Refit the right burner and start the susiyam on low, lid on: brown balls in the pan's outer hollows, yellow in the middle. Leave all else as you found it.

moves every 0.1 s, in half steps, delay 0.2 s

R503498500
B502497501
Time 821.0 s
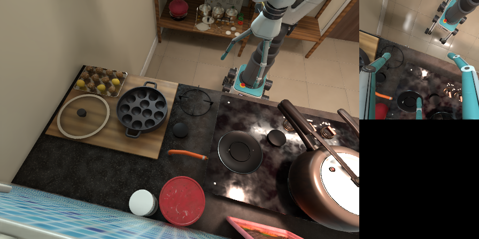C564 R568633373500600500593500463175t500404700i583548700m417548700e526574450

B506491504
R501498502 B512482509
B518472514
B524463518
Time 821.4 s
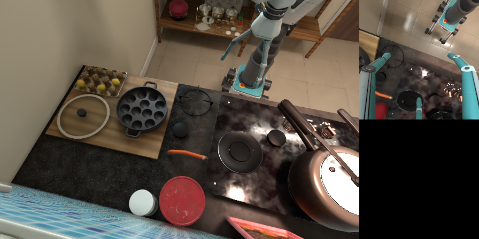C564 R568633371500600500593500464175t500404700i583548700m417548700e525574449

B529455522
B534450524
B537446527
B539444528
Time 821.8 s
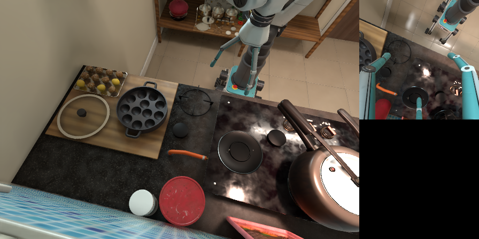C564 R553633362500600500595500470175t500404700i583548700m417548700e505574436

B539442529
B540442529
B539444528
B536448526
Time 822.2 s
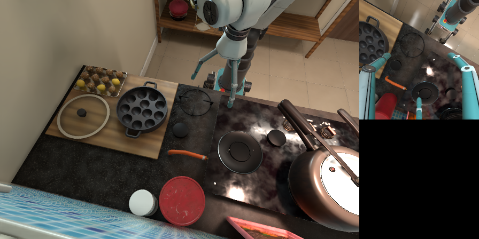C564 R536633347500600500597500477175t500404700i583548700m417548700e482574417

B532452524
B528458521
B523465517
B517474513
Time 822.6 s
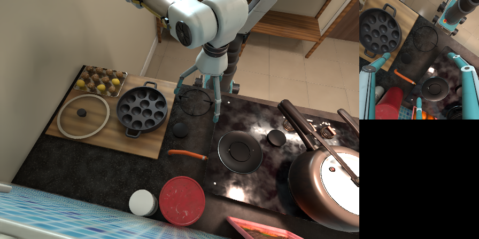C564 R524633335500600500599500484175t500404700i583548700m417548700e468574403

B511483509
B505492504
hold
hold
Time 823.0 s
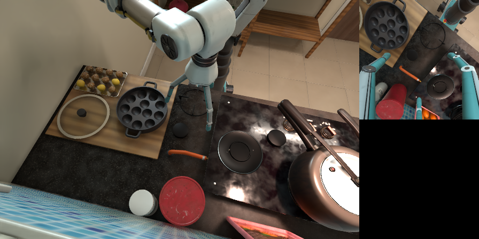C564 R518633328500600500599500487175t500404700i583548700m417548700e459574393

hold
hold
hold
hold
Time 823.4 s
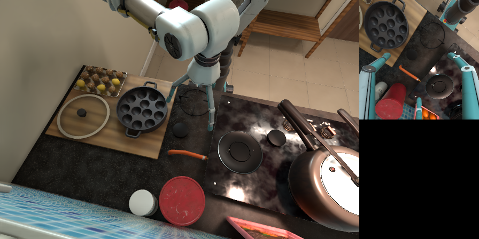C564 R519633328500600500599500487175t500404700i583548700m417548700e459574392

hold
hold
hold
R497510502500496500500t500502500i498499500m502499500
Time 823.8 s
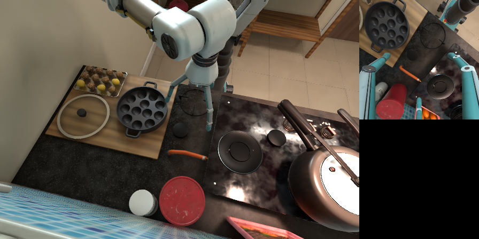C564 R518633328500600500599500487175t500404700i583548700m417548700e458574393

R492524503500492500500t500508500i493496500m507496500
R487540502500488500500t500512500i490494500m510494500
R484548502500486500500t500511500i490495500m510495500
R482552503500484500500t500511500i491495500m509495500
R482554503500482500500t500511500i491495500m509495500
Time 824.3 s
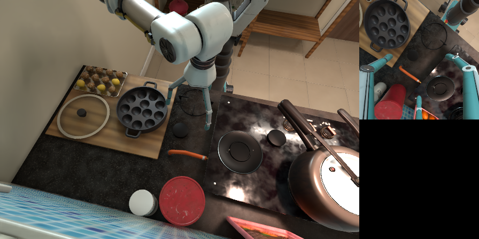C564 R517636329500600500600500490162t500413700i576544700m424544700e457576393

R481556504498482501500t500511500i491494500m509494500
R481556504498482501500t500511500i491494500m509494500
R481556504498484501500t500511500i490494500m509494500
R482556503500484500500t500511500i490495500m510495500
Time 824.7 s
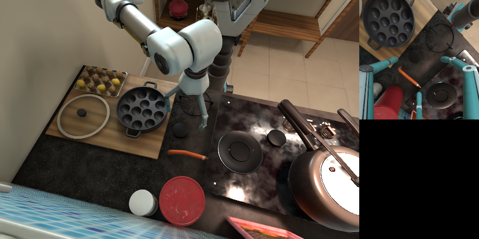C564 R513645329500600500600500500133t500428700i563537700m437537700e454580394

R482556503500484500500t500511500i490495500m510495500
R481556501500484500500t500511500i490494500m510495500
R482556503500484500500t500504500i494496500m506497500
R487556502500486500500t500517498i479488497m521488497
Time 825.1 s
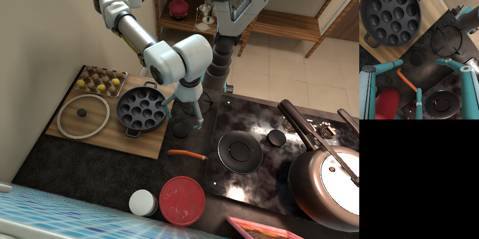C564 R510655329500600500600500509104t500443700i551529700m449529700e451585395

R490558503500488500500t500501500i499499500m502499500
R492558503498490501500
R497558502498492501500e494522502
R498556501
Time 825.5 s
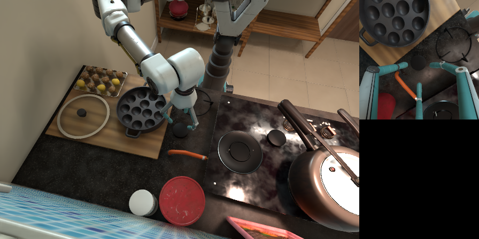C564 R507665329500600500598500517070t500457699i535520699m465520699e449590396

R501550502500496500500
R501540502
R501526502
R501510502
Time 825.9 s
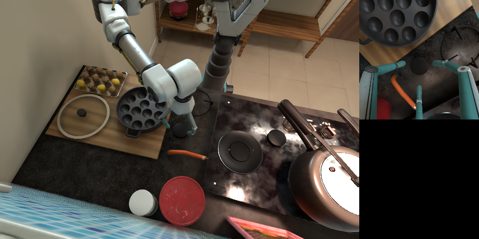C564 R506675329500600500598500521088t500449700i544525700m457525700e448594396

hold
hold
hold
hold
R504496502
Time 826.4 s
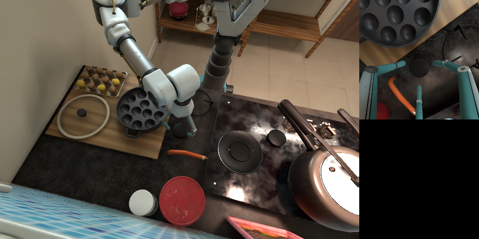C564 R506677329500600500598500522088t500449700i544525700m457525700e448595396

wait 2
R504506502
R504518502
R503536500
R503544500
R503542500
R503532500t500503500i497499500m502498500
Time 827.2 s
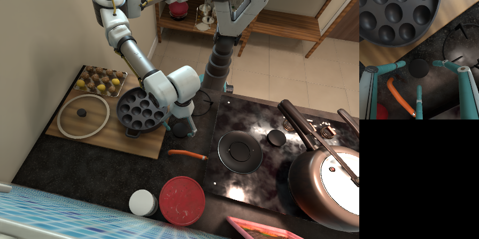C564 R507681329500600500598500522088t500449700i544525700m457525700e449597395

R503520500t500505500i496498500m504497500
R503510500t500505500i496498500
Rt500505500i496498500m504498500
Rt500505500i496497500m505498500
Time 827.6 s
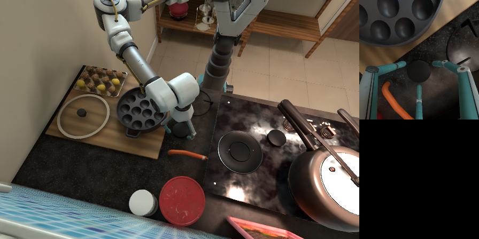C564 R507686329500600500598500522083t500452700i541524700m459524700e449599395

Rt500505500i496497500m505498500
Rt500505500i495497500m504497500
Rt500505500i495498500m504497500
Rt500501500i495498500m505497500
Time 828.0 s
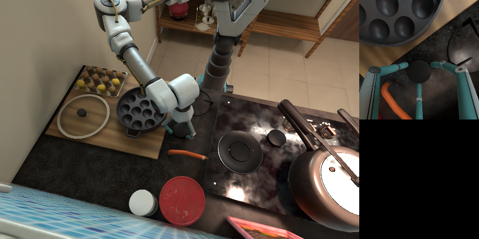C564 R507687329500600500598500522071t500459700i537521700m464521700e449599395

Rt500505499i494497499m506496499
Rt500511498i487492497m514492497
R501488502t500518496i479487494m522488494
R501470502t500518496i478487494m522487494
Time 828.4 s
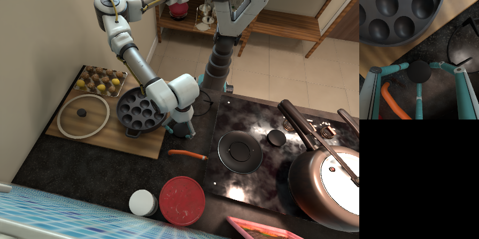C564 R507687329500600500598500522066t500461700i534520700m466520700e449599395

R504440502
R506404501498498501500t500515497
R518382494i479486495e510448497
R540376484500496500500m521488495
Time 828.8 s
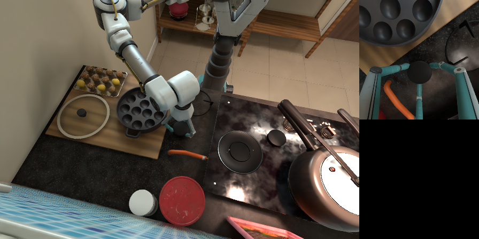C564 R507682329500600500598500522062t500464699i533519699m468519699e449598395

R573396468
R604430453501494502500
R624462443501494502500
R634482439
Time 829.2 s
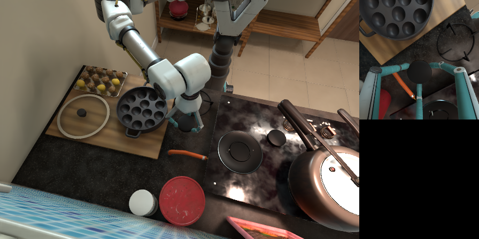C564 R513664325500600500597500523062t500464699i533519699m468519699e452589393

R638492439500496500500
R638496439499496498500
R638498439497494500500
R635496438497494500500
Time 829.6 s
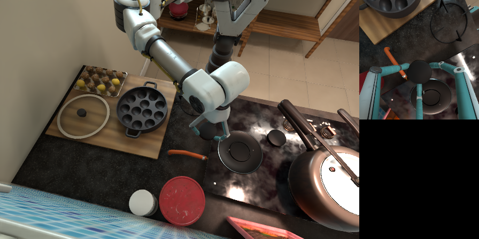C564 R534661315499600501597500526062t500464699i533519699m468519699e470587380

R627498444
R610502451498496501500
R580512465
R549522480497498500500
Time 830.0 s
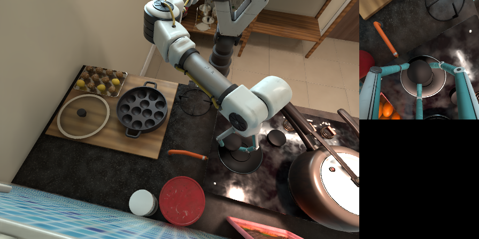C564 R558662304499600501596500529062t500464699i533519699m468519699e496589368

R523524491
hold
hold
hold
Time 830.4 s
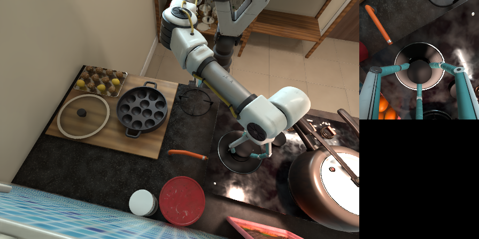C564 R563665301499600500595501530062t500464699i533519699m468519699e503591366

hold
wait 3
R502504503
R502512503
R502518503
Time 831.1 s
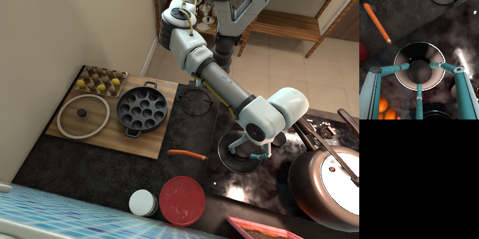C564 R564666301500600500595500530062t500464699i533519699m468519699e502591366

R502520503t500511498i483490496m516491496
R502514503t500504499i494497499m505497499
R502508503502500499500t500499500i501500500m499500500
R502502503t500499500i501501500m499501500
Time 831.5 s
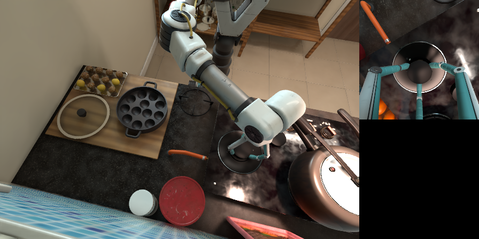C564 R564669301500600500595500530062t500463699i533519699m468519699e502593366

Rt500499500i501501500m499501500
Rt500498500i502501500m498501500
Rt500495500i505502500m495502500
Rt500490500i508504500m491504500
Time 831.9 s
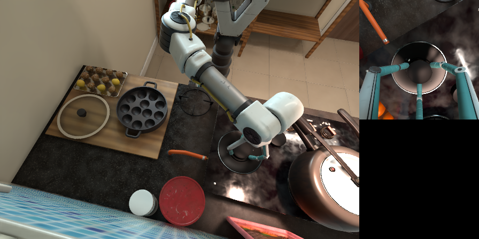C564 R564670301500600500595499530069t500460699i536521700m465521699e502594366

R501498502i506504500m493504500
Ri503502500m496502500
hold
hold
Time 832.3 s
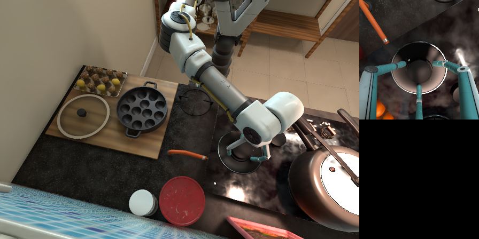C564 R564670301500600500595499530086t500451699i543525700m457525699e502594366

R500500503t500500501
hold
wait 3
R502482503t500494500i505503500m495503500
R499466508t500489500i510506500m490506500
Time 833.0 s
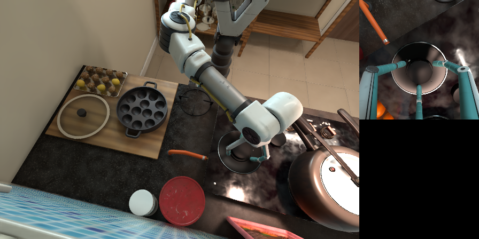C564 R563670301500600500595499530086t500451700i543525700m457525699e502594366

R487454526498502501500t500485500i513508500m487508500
R473454551500504503500t500484500i514508500m486508500e446468517
R454466580500508500500t500484500i515508500m485508500e414464527
R441480603500512500500t500484500i515508500m485508500e391476536
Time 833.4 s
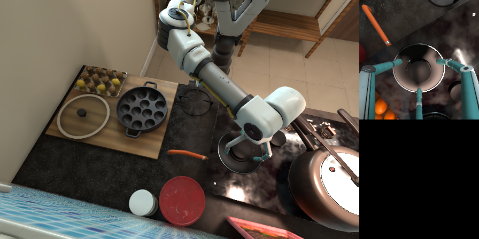C564 R562664304500600500596500529120t500433700i557533700m443533700e498590367

R432492618500512500500t500484500i515509500m485508500e379482547
R428498627501514502500t500488499
R427498625503514500500
R428498627503514500500m499501500
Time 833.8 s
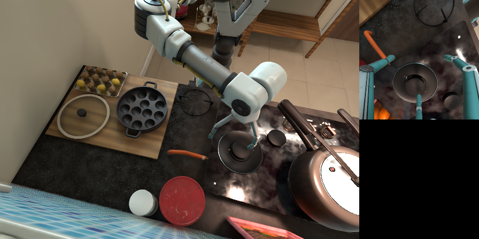C564 R553662319500600499597500524160t500414700i575543700m425543700e484587372

R427498625503512500500
R427498625503512500500
R427498625503514500500
R429500624503514500500
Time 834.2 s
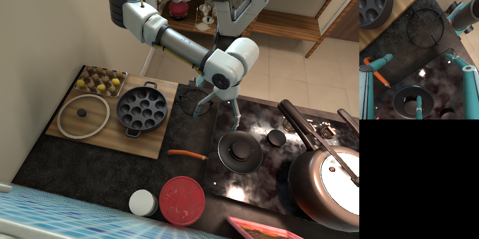C564 R541662339500600499599500516166t500410699i577545700m422545700e466585382

R434510618501512502500e418504581
R441526606501512502500
R458550579
R474568550503506500500
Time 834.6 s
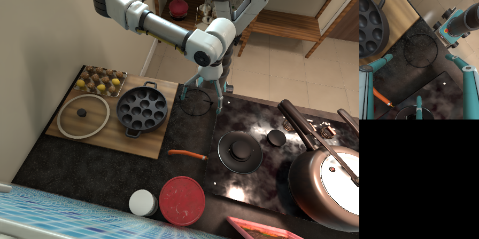C564 R529663358500600499600500509166t500410699i577545700m422545700e451585395

R489568523503504500500
R497552510
R502530506
R502514503
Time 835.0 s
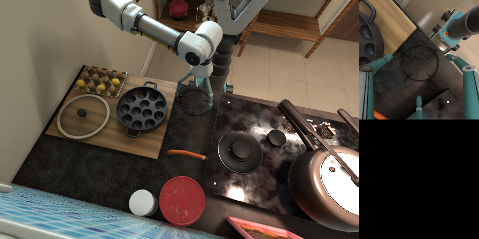C564 R524673367500600500600500505166t500410699i577545700m422545700e444589402

hold
hold
hold
hold
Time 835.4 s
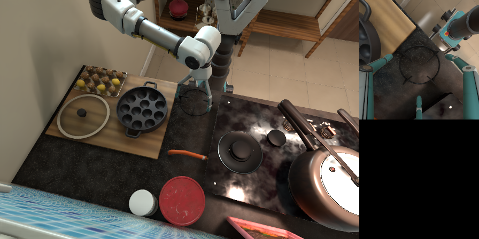C564 R524676367500600500600500505166t500410699i577545700m422545700e444592402

hold
hold
R503496500
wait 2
R504514502
R504530502
R504550502
R503560500
R503558500
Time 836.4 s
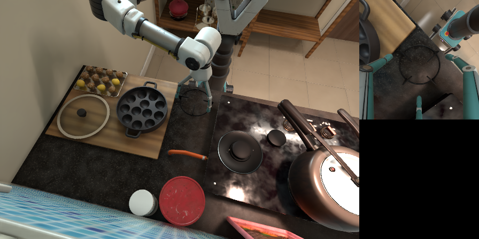C564 R524679367499600500600500505166t500410699i577545700m422545700e445593401

R501548502t500504501i499499500m502499500
R501530502499500498500t500506501i497498500m504498500
R501516502t500505500
Rt500504500i497498500m504498500
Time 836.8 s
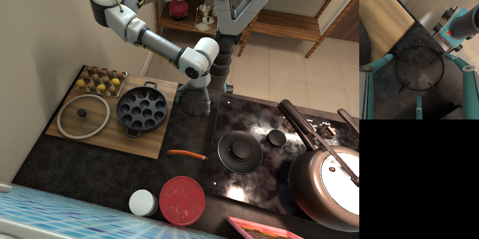C564 R525688367500600500600500505163t500413700i576544700m424544700e445598400

Rt500504500i496498500m504498500
Rt500501500m504498500
Ri495497500m505497500
Rt500502501i497498501m502498501
Rt500512502i487492503m512493503
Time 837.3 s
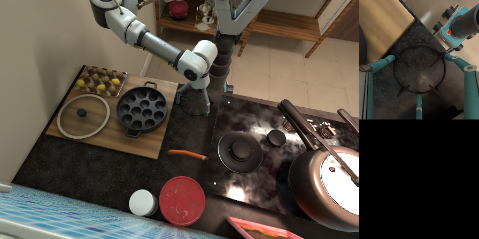C564 R525689367500600500600500505156t500416699i574543699m428542699e444598400

R501498502t500521503i476486505m523487504
R503498500t500526502i468481504m531482503
R503494500m531482503
R504492502t500523503i468480504
R504488502t500522503i469480504
R502486503m531483503
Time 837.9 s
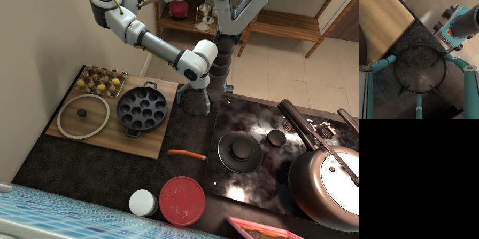C564 R525689367500600500600500505152t500420699i573543699m429541700e444598400

R502488503t500518502i475487503m523488502
R501486502t500515502i474487503m524488502
Rt500516501i473486502m525487501
R501488502m525487502
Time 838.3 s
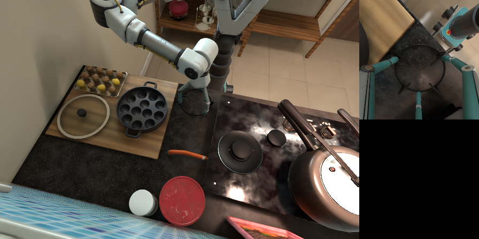C564 R525687367500600500600500505138t500427701i568538701m435536701e444597400

hold
hold
R503494500
hold
hold
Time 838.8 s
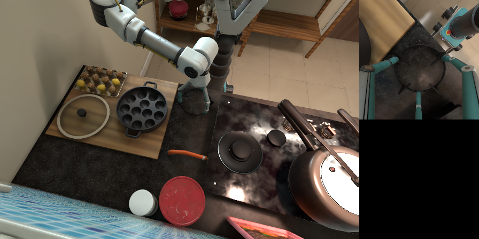C564 R524686367500600500600500505138t500427701i568538701m434536701e444597401

R504480502
R502460503500502500500e494480509
R502426503500504500500e495462513
R503398500
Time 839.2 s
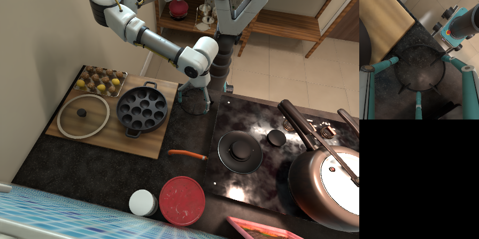C564 R525685367500600500600500505138t500427701i568538701m434536701e444596401

R507382495500504500500
R514386485500506500500
R530412456501508502500
R547442428501510502500
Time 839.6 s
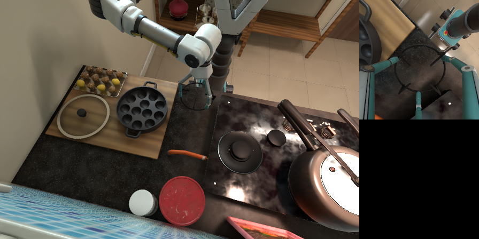C564 R525672367500600500600500503138t500427701i568538701m434536701e444590402

R562470401501510502500
R572486387500512500500
R575494381498512501500e590492423
R576496379497512500500
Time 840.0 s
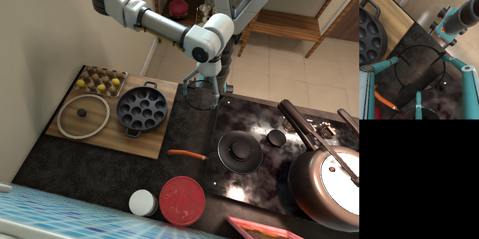C564 R530661357500600501600500498138t500427701i568538701m434536701e451585395

R578496378497512500500
R578498378497512500500
R577498377498514501500
R575498378498514501500
